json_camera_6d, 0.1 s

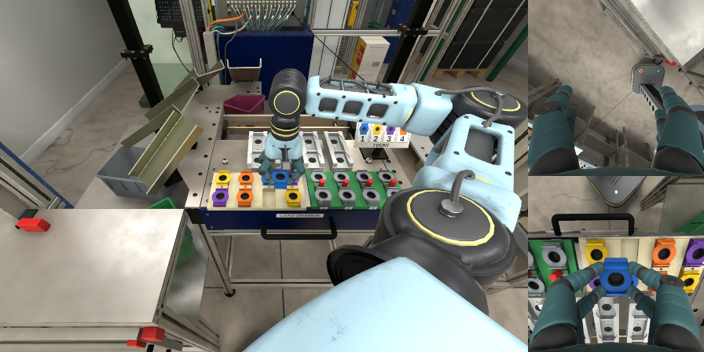R 42 -1 564, -1 67 74, -100 0 -1, 27, tips 19 -21 130, 19 22 131, -19 22 130, -19 -22 131. L -530 175 -81, 0 67 74, 74 -50 45, 112, tips 19 66 131, 19 -66 131, -19 -66 131, -19 66 131. Base. Head -42 48. Camera 505, 0 -67 -75
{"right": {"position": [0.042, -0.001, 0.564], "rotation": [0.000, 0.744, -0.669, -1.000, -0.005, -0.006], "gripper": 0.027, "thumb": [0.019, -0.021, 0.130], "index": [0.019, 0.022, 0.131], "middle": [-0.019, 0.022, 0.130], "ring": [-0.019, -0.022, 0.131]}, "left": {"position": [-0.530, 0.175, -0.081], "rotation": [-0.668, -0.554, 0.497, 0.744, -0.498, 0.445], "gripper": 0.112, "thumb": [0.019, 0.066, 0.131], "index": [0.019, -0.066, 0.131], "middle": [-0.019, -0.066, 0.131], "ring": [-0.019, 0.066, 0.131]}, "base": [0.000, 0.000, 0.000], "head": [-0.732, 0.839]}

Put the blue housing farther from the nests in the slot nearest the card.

{"right": {"position": [0.092, -0.025, 0.585], "rotation": [-0.001, 0.744, -0.668, -1.000, -0.003, -0.002], "gripper": 0.012, "thumb": [0.019, -0.014, 0.128], "index": [0.019, 0.009, 0.126], "middle": [-0.019, 0.009, 0.127], "ring": [-0.019, -0.008, 0.126]}, "left": {"position": [-0.529, 0.175, -0.081], "rotation": [-0.668, -0.555, 0.496, 0.744, -0.497, 0.446], "gripper": 0.112, "thumb": [0.019, 0.066, 0.131], "index": [0.019, -0.066, 0.131], "middle": [-0.019, -0.066, 0.131], "ring": [-0.019, 0.066, 0.131]}, "base": [0.000, 0.000, 0.000], "head": [-0.730, 0.838]}
